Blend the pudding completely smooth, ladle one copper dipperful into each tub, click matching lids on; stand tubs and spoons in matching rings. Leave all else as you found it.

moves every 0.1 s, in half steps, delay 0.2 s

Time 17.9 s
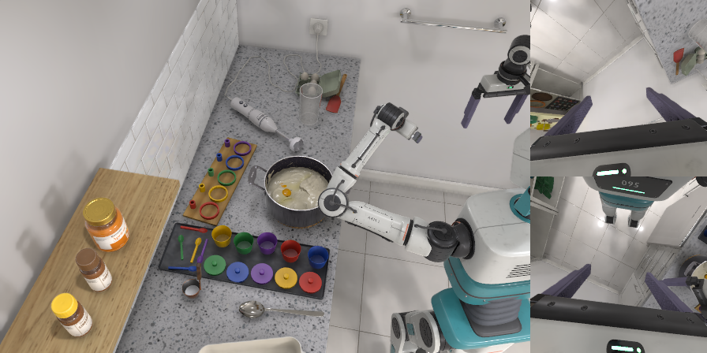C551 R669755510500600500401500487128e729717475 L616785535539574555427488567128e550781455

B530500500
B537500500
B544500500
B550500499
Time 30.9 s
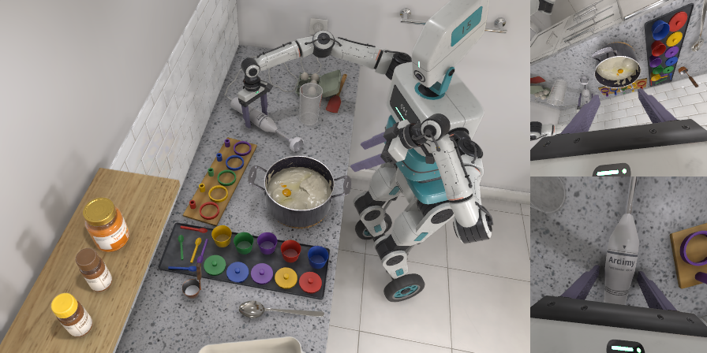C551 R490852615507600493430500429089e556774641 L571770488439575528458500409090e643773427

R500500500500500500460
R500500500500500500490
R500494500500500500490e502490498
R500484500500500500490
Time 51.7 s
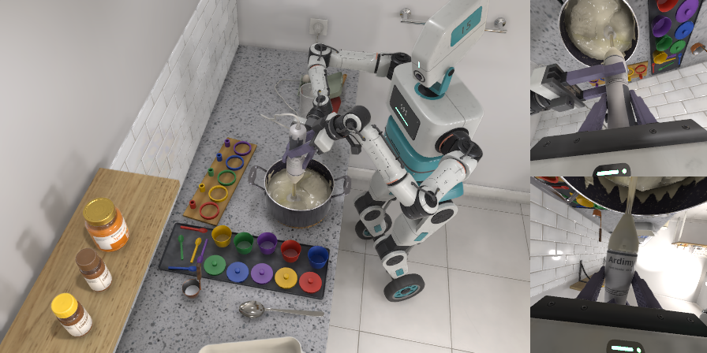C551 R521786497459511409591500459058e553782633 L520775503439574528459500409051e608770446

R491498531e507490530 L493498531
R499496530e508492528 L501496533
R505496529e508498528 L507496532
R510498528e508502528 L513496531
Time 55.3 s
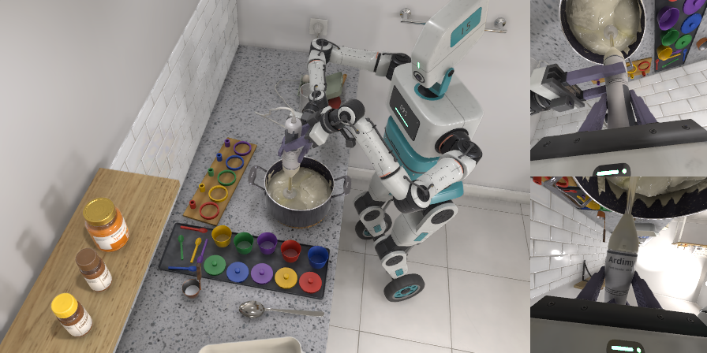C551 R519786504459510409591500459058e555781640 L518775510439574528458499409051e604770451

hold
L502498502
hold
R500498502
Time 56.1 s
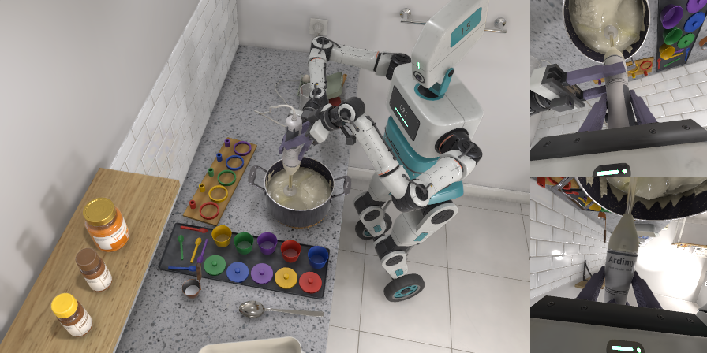C551 R520786506459511409591500459058e555781642 L519775512439574528458500409051e604770451

R523498520 L525496522
R526498516 L529498519
R529498511 L531498511
R530498505 L532498505
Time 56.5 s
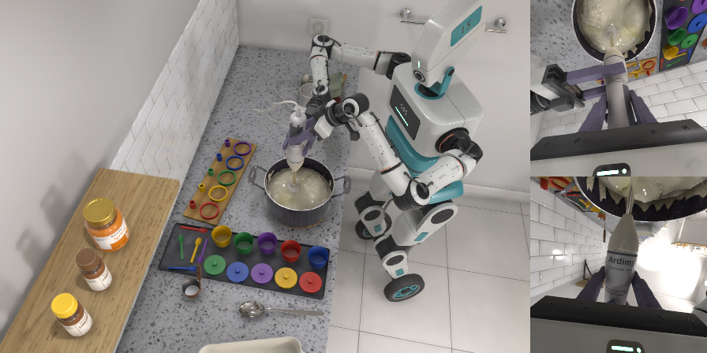C551 R524786510459510409591500459058e557782646 L524775517439574527458499409051e604768451

R531498497e499498496 L533498499
R530498493 L534498493
R529498486 L531498487
R526498480 L527498482
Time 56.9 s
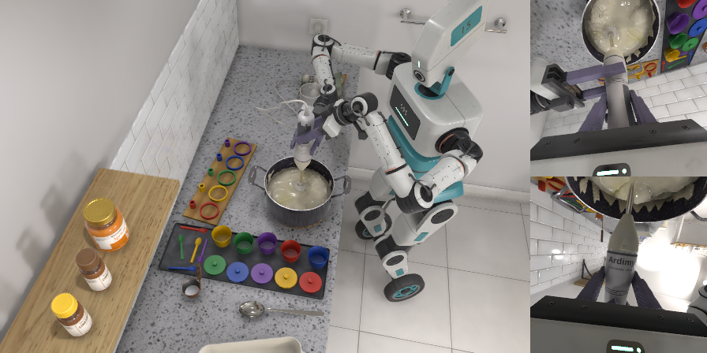C551 R531786510459510409591501459058e557782646 L530775516439574528458499409051e607769448

R520498475 L522498477
R517498472 L518498475
R511498471 L513498472
R503498470 L507498471
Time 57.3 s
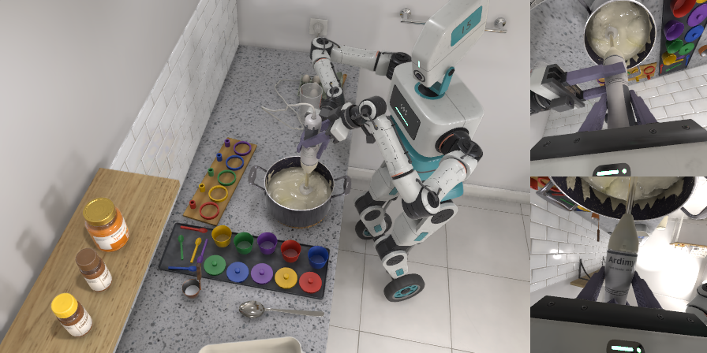C551 R535786505459511409591500459058e555782641 L535775512439574528458500409051e611770444

R497498469 L499498471
R491498470 L492498472
R486498471e495494471 L488498474
R482498475 L483498477
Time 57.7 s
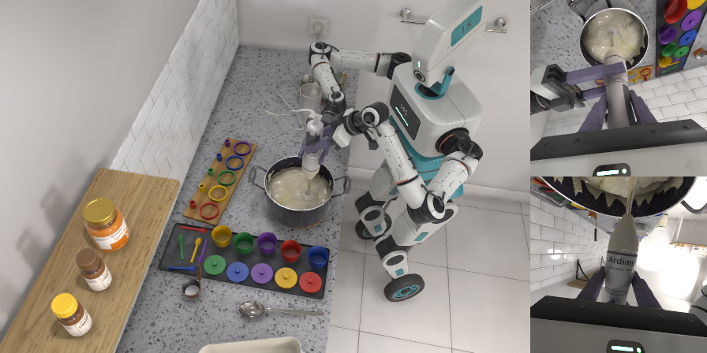C551 R535786499459511409591500459058e553783634 L534775505439574528458500409051e614772441

R477498480 L479496482
R472498485 L476496488
R471498493 L473498494
R468498499 L472498499
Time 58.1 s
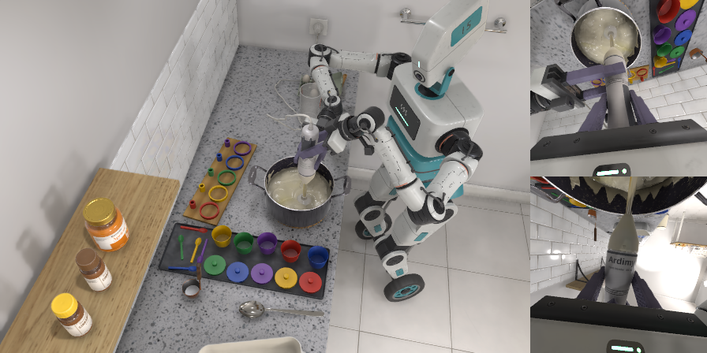C551 R530786494459511409591500459058e552782630 L529775501439574528459500409051e613772442

R469498503 L471496505
R470498509 L472496512
R473498516 L475496518
R476498520 L478496523
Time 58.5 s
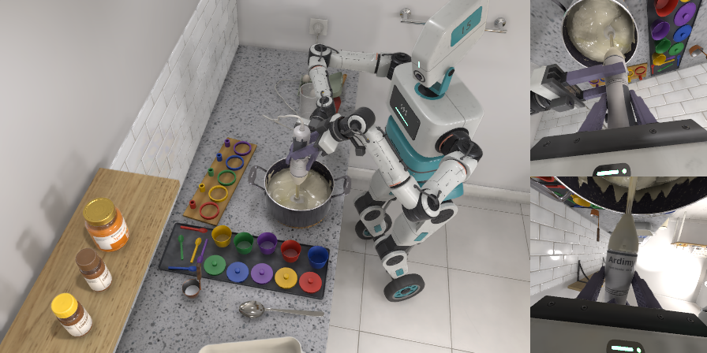C551 R523786495459511409591500459058e553782631 L523775501439574527458500409051e609772445

R482498525 L484496526e485486518
R487498528 L489496529
R493496529 L495496532
R497496532 L501496533
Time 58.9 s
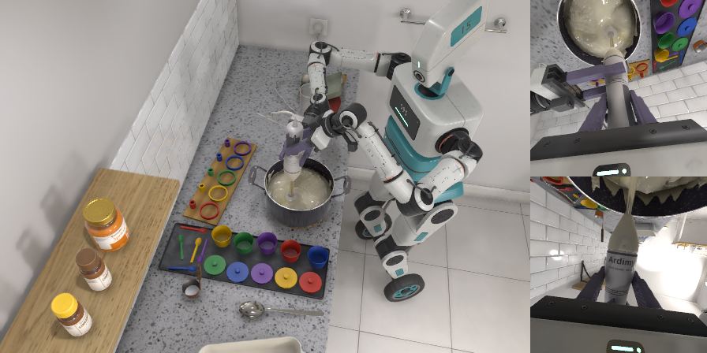C551 R519786500459511409591500459058e554781636 L519775506439574527458500409051e606770448

R505498531 L507498532
R509498530 L513498531
R516498525e508498526 L518498527
R521498522e507498519 L522496524
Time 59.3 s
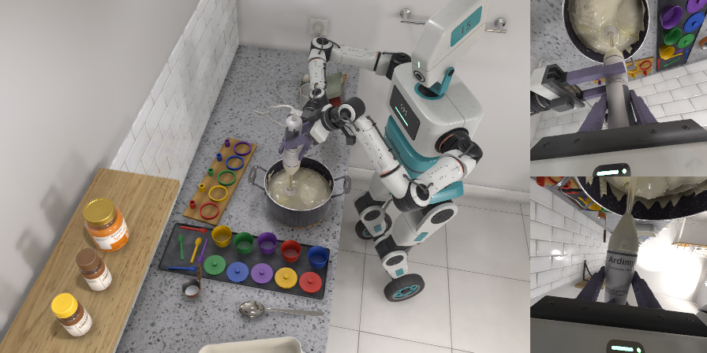C551 R520786507459510409591500459058e555781642 L519775513439574527458499409051e604769451

R525498518e507500519 L527498519
R528498513e504504511 L530498513
R529498507e503502507 L531496507
R532496501e500500498 L534496503
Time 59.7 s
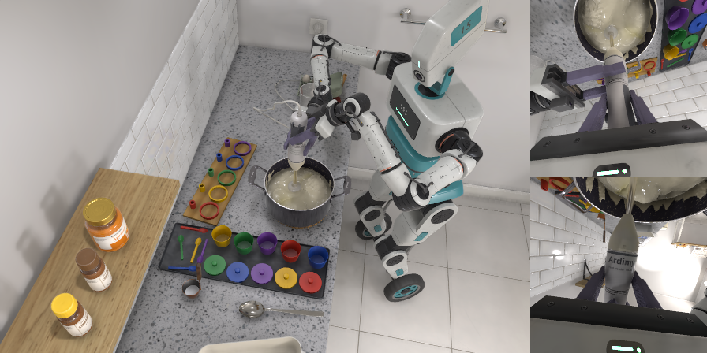C551 R525786510459510409591500459058e557781647 L525775517439574528458499409051e604769450

R538500504e501506504 L540498504
R545496507e502502502 L547496510
R552498502e498506498 L556498503
R556498491e493504481 L560496492
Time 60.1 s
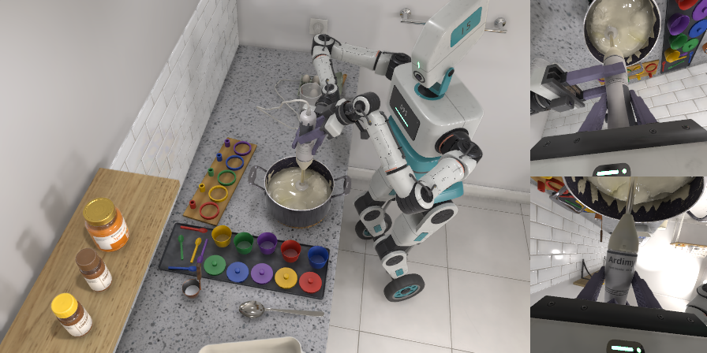C551 R533786511459510409591500459058e557782648 L533775518439574528458499409051e607769448

R557500471e485508455 L559500471
R552500456e482502438 L554498456
R540500452 L542500454
R527500458 L529498460500500498500
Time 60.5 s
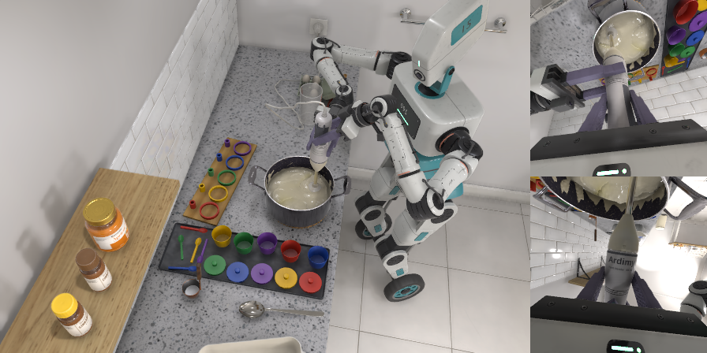C551 R545786506459511410591501459058e554782640 L545775512439574528458499409051e615770441

R514496476 L516496478
L507498493
hold
R500498500
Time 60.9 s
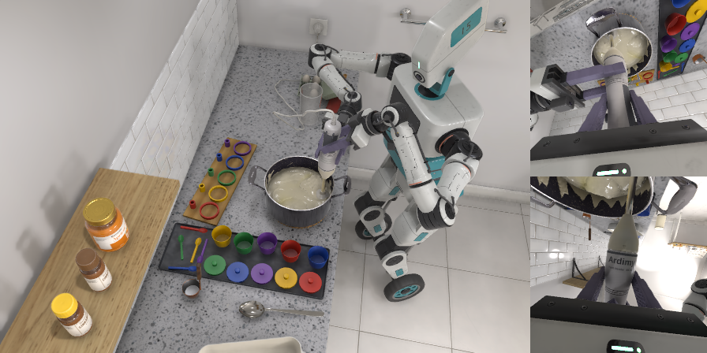C551 R549786500459511410591501458058e553783632 L548775507438574528458499409051e620772437

hold
R501498494 L503498496
R500498486 L502498488
R498498475 L500498476
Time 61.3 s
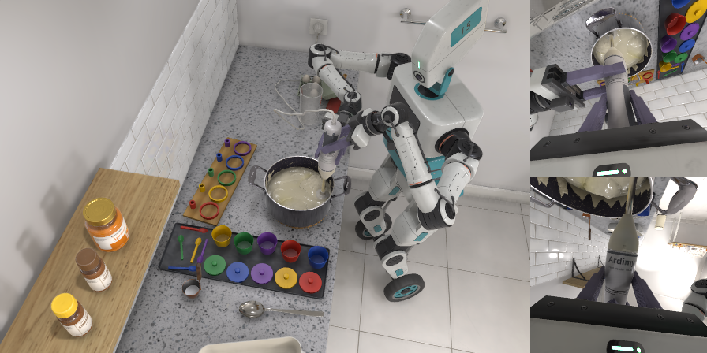C551 R549786500459511410591501459058e553783632 L548775506438574528458499409051e620772437

R494498463 L496498465
R487500457 L488498460
R480500458 L482498461
R476498462e498500465 L478498462
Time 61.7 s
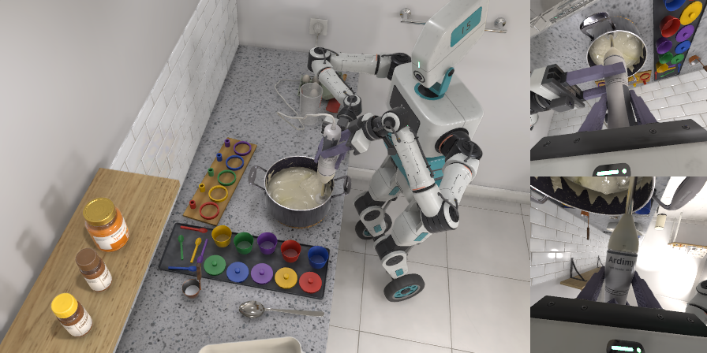C551 R547786493459511410591501459058e552783625 L547775499438574528458500409051e623774435

R472498463e501494472 L473498465
R467498466 L471498469e493498505
R462500472 L466500474
R459494475 L463494478
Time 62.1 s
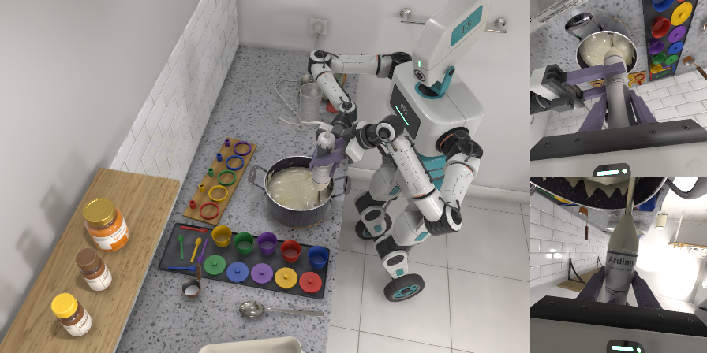C551 R541787485459511410591501459058e552782619 L541776491439574528458500409051e624775434

R459498481 L460498483
R456496485 L458496487
R453498490 L457496491
R454498497 L456496497
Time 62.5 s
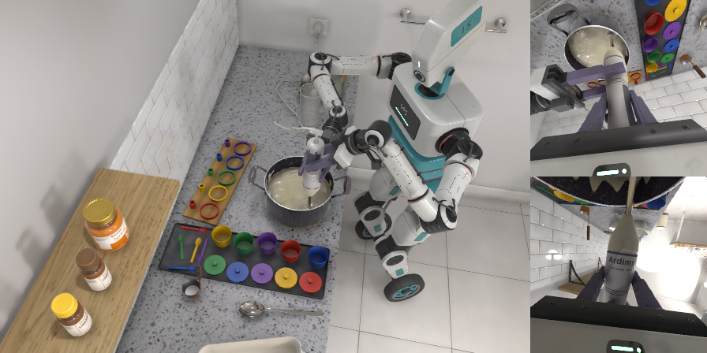C551 R532786481459511409591500459058e552782617 L532775487439574528458500409051e620774437

R453498500 L455496503
R452498506 L454496509
R453496513 L455496513
R457496517 L458496520
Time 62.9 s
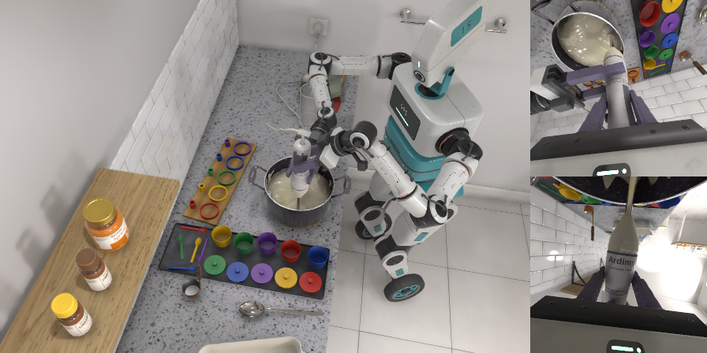C551 R522786481459511409591500459058e552781617 L522775487439574528458500409051e613773441

R458496522e501488518 L462496524
R461496528e501488520 L463496528
R462496532e502488527 L466496533
R466496535 L470496536
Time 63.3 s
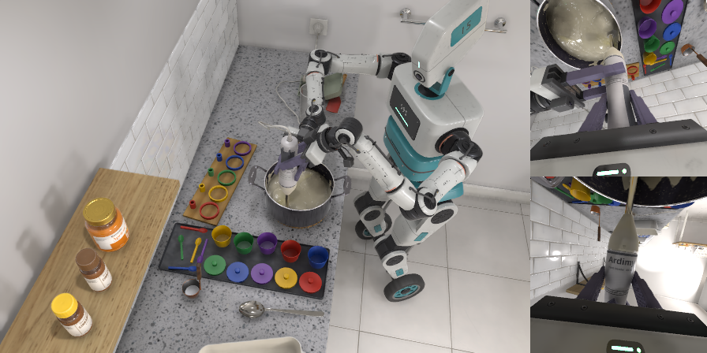C551 R513786485459511409591500459058e552779621 L513775492439574528458500409051e607772447

R472498538 L473496540
R477496541 L479496543
R481496543 L484496546
R486496546 L488496547
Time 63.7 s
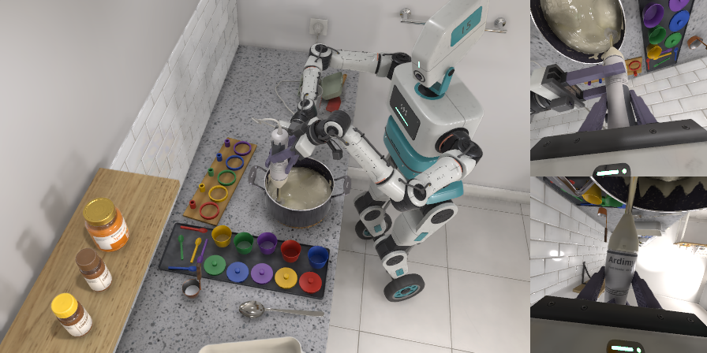C551 R507786493459510409591500459058e552778627 L507775499439574528458499409051e602770453

R490498547 L494496550
R496498548 L498496548e489488520
R502496547 L504496549
R509496546 L510494548
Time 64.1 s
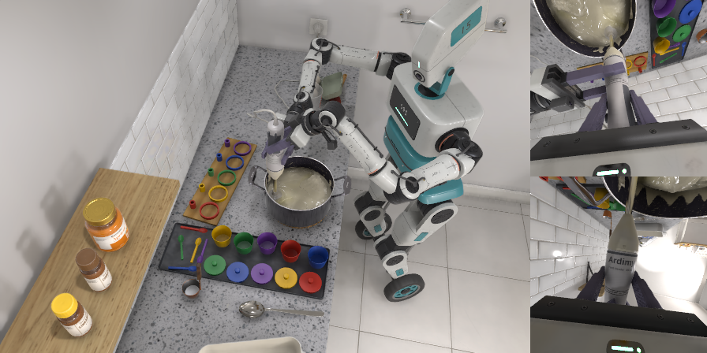C551 R505786503459510409591500459058e554777636 L505776509439574528458499409051e598768458

R513498545 L515496547
R517498543 L519498546
R522498540 L525498543
R528498537 L530496539
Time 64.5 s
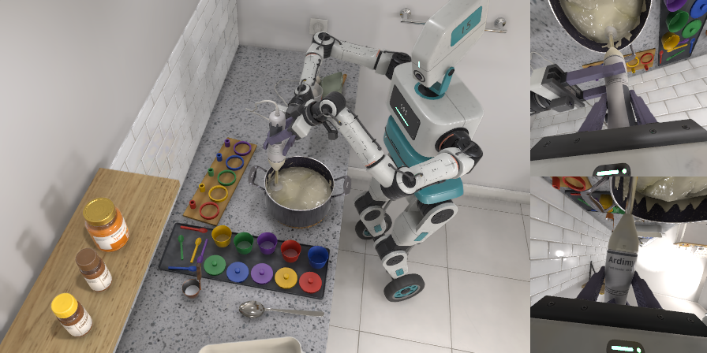C551 R508786513459510409591500459058e557777646 L507775519439574527458499409051e597767461

R533498536 L535496536
R535498532 L537496532
R538498526 L540496529
R541498521 L543498523
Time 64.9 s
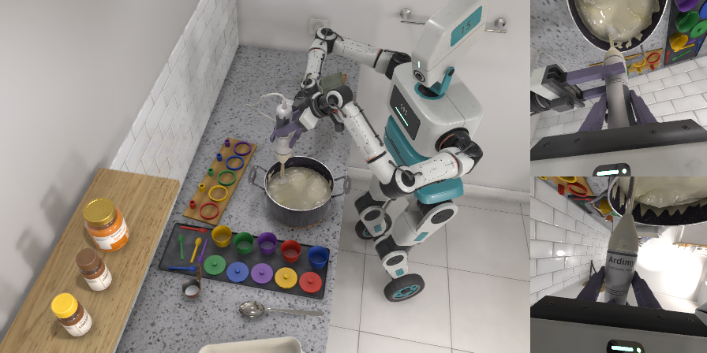C551 R514786520459510409591500459058e561778654 L514775527439574527458499409051e596767461

R544498517e513502522 L546498518e510494487
R545498511e510500516 L548498514e510494487
R547498508e506502511 L549498508e513496484
R546500501e503504505 L548498504
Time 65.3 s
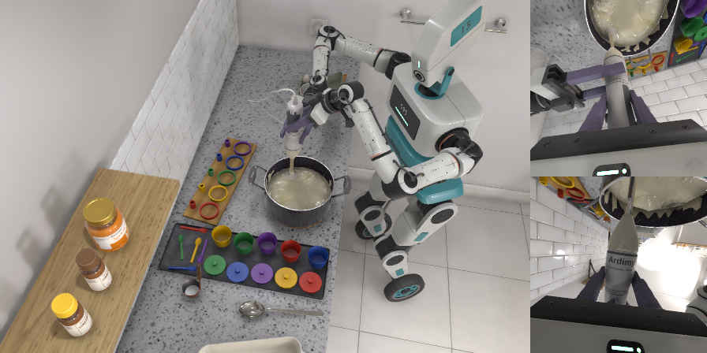C551 R523786524459510409591500459058e563779659 L523775531439574527458499409051e598766459

R545498495 L547498498
R546498491 L548498494
R545498487 L549498488
R541498484 L543498485
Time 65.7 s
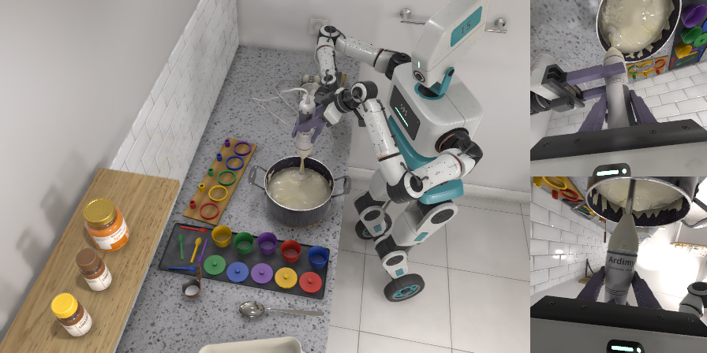C551 R533786524459510409591500459058e564781660 L533775530439574528458499409051e601767455

R529498484 L531498487
R518500489 L520498491
R509500495 L511500498
hold
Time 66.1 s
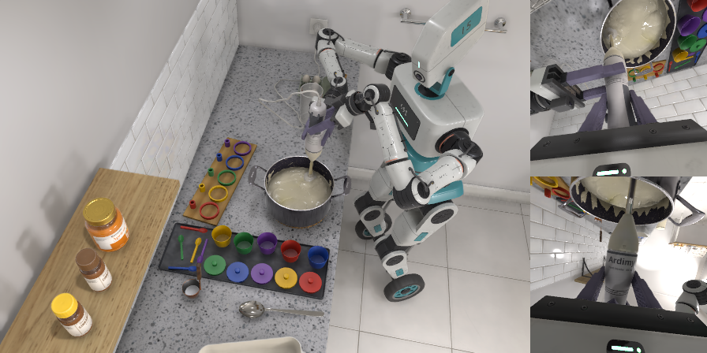C551 R540786521459510409591500459058e562782657 L539775527439574527458499409051e604767451

hold
R502498500 L504498501
R509498495 L511498496
R516498486 L518498489
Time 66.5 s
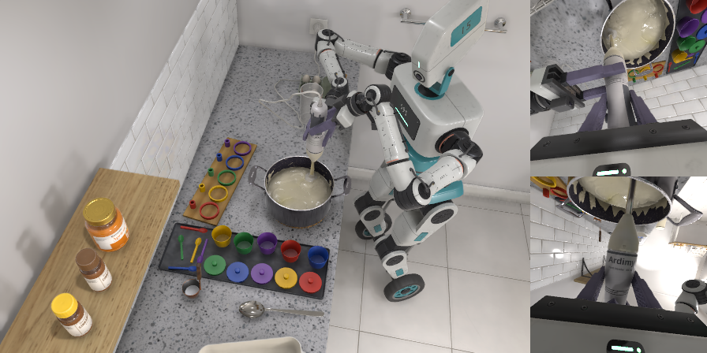C551 R540786520459510409591500459058e561782656 L540775527438574527458499409051e605767451

R526498476 L528498478
R529498468 L531498471
R528498462e479496452 L530498464
R525498459e478494446 L526498462e531506471
